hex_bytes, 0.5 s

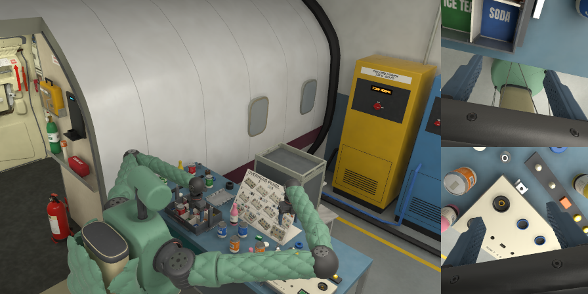R 384 1206 1521, 0 100 0, 97 0 26, 76. L -99 1314 1688, 0 100 0, 71 0 -71, 76. Base. Camera 1447, 1 46 89, 100 -3 0

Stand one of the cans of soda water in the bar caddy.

7F48088048008008004EFB8BC547F88008008004E2800800800
